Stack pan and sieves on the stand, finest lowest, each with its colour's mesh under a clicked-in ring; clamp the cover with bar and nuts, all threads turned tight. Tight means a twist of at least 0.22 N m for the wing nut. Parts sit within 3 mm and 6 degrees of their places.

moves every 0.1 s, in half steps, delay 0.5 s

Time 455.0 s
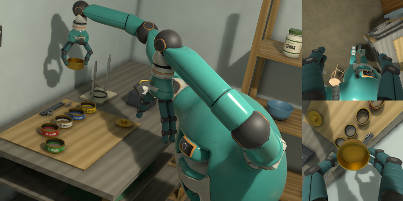C523 R447680753499600501407499464070t500457646i512543647m488543647e520632736 L527645548500600501445500584126t500575645i512426647m488426647e583621512

R502500501498500499500 B448467500
B451468499
B456471499
B462475500
R497498498 B470480500
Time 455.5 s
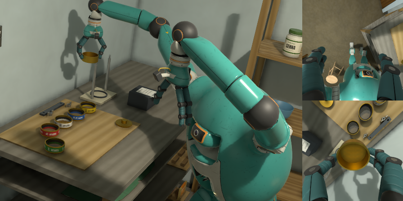C523 R461680783499600500406499465070t500457646i512543647m488543647e533632765 L540645579500600500445500584126t500575645i512426647m488426647e596621542

B479486500
B488493500
hold
hold
hold
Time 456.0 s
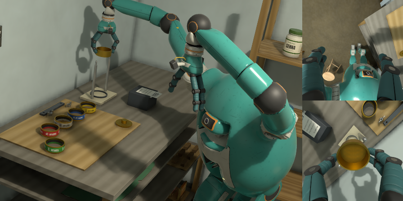C523 R472680809499600500406499465070t500457646i512543647m488543647e544632790 L551645604500600500445500584126t500575645i512426647m488426647e607621567

R500500500
hold
hold
hold
hold
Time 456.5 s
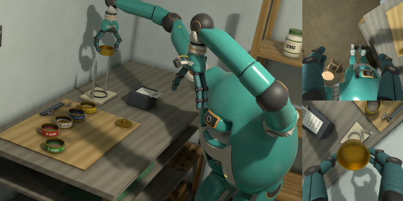C523 R474680811499600500406500465070t500457646i512543647m488543647e546632793 L553645606500600500445500584126t500575645i512426647m488426647e608621570

R494510499
R488524498
R488548498
R492570498500498500500
R497588498
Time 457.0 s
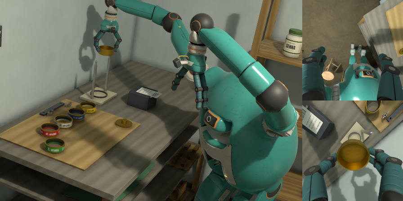C523 R474680811499600500406499465070t500457646i512543647m488543647e546632793 L553645606500600500445500584126t500575645i512426647m488426647e608621570

R498594499
R500596500
R500594500
R502590501
R500582500
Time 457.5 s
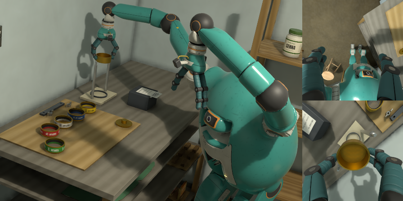C523 R471695811500600500407500464070t500457646i512543647m488543647e544634794 L553645606500600500445500584126t500575645i512426647m488426647e608621570

R500568500
R500552500502498501500
R502534501
R500522500
R500510500
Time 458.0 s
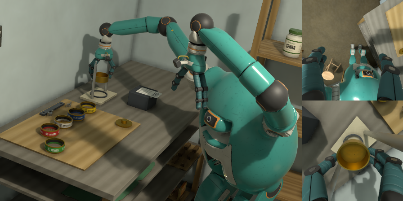C523 R471720811500600499406499465070t500457646i512543647m488543647e540638794 L553645606500600500445500584126t500575645i512426647m488426647e608621570

hold
hold
R500506500
R500512500
R500516500
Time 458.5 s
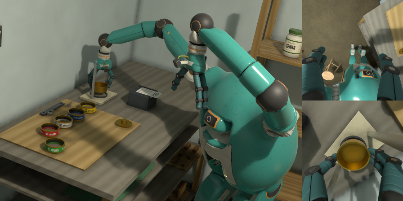C523 R471729811499600500407499464070t500457646i512543647m488543647e538641793 L553645606500600500445500584126t500575645i512426647m488426647e608621570

R498514499
R500510500
R500508500
R500506500
R500506500
hold
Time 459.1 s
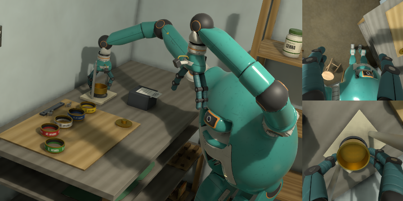C523 R471732811499600500407499464070t500457646i512543647m488543647e537642793 L553645606500600500445500584126t500575645i512426647m488426647e608621570

R500502500
hold
hold
R500502500t500513498i500490499m500490499
R500506500t500504500i500497500m500496500
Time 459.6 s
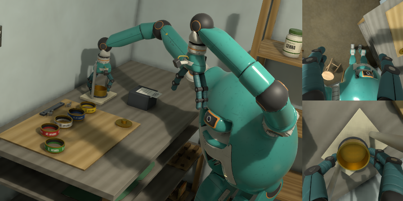C523 R471734811499600500407499464070t500457646i512543647m488543647e536642793 L553645606500600500445500584126t500575645i512426647m488426647e608621570

Rt500499500i500501500m500501500
Rt500498500i500502500m500502500
Rt500497500i500503500m500503500
Rt500496500i500504500m500504500
Rt500496500i500504500m500504500
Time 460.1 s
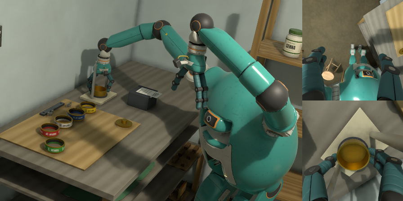C523 R471735811499600500407499464070t500456646i512543647m488543647e536643793 L553645606500600500445500584126t500575645i512426647m488426647e608621570

R500498500t500496500i500504500m500504500
R500484500t500496500m500503500
R500464500
R500434500
R502410501
R502396501
R500392500
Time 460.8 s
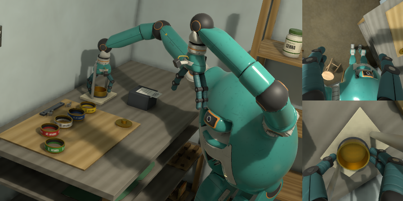C523 R471735811499600500407499464082t500450646i512549647m488549647e536642793 L553645606500600500445500584126t500575645i512426647m488426647e608621570

R498390499498502499500
R499392497
R498394492
R495402481
R485438445
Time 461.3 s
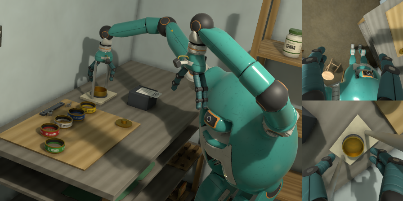C523 R471713811499600500407499464086t500448646i512550647m488550647e543636794 L553645606500600500445500584126t500575645i512426647m488426647e608621570

R476476410
R471498394
R471504394
R473514395
R472524396
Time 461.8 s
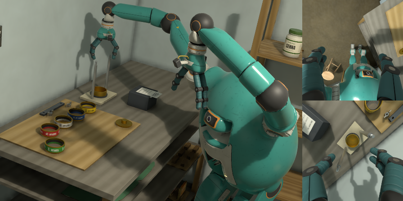C523 R470685807499600500407499464086t500448646i512550647m488550647e544633793 L553645606500600500445500584126t500575645i512426647m488426647e608621570

R473542402
R477558411499502502500
R479570416
R480576422
R479578424
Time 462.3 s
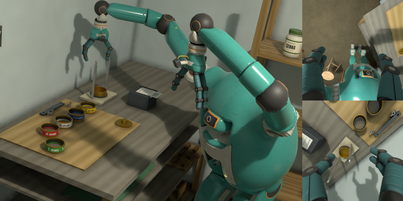C523 R464685779500600500407500464086t500448646i512550647m488550647e536637790 L553645606500600500445500584126t500575645i512426647m488426647e608621570

R479576424
R482576427
R484576435e464542475
R488570452e472530477
R492558470
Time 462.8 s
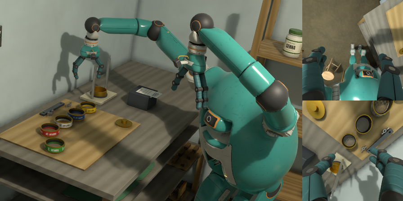C523 R458703756499600500406500465086t500448646i512550647m488550647e525646786 L553645606500600500445500584126t500575645i512426647m488426647e608621570

R497546485
R499530495
R498514499
hold
hold
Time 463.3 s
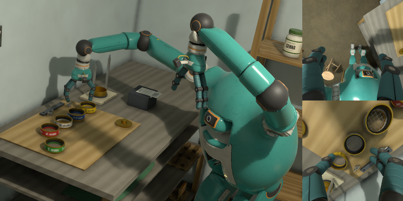C523 R454722739500600500406500465086t500448646i512550647m488550647e516657779 L553645606500600500445500584126t500575645i512426647m488426647e608621570

hold
R503508502
R505520503
R503530502
R502532501
R500526500
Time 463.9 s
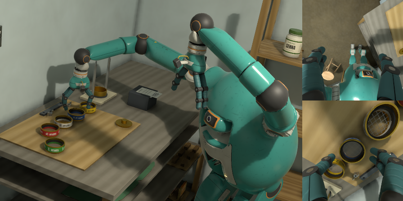C523 R453728738499600499406499465086t500448646i512550647m488550647e515658779 L553645606500600500445500584126t500575645i512426647m488426647e608621570

R500518500
hold
R500502500
hold
hold
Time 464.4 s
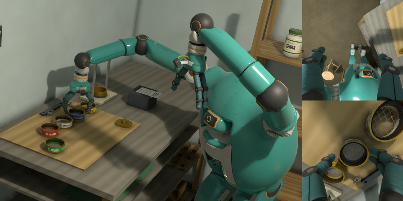C523 R454734738499600500406499465086t500448646i512550647m488550647e515660779 L553645606500600500445500584126t500575645i512426647m488426647e608621570

Rt500511500i500493500m500492500
Rt500513500i500489500m500489500
Ri500489500m500489500
Rt500498500i500501500m500501500
Rt500504500i500498500m500498500
Rt500511498i500494499m500493499
Rt500514498i500491499m500491499
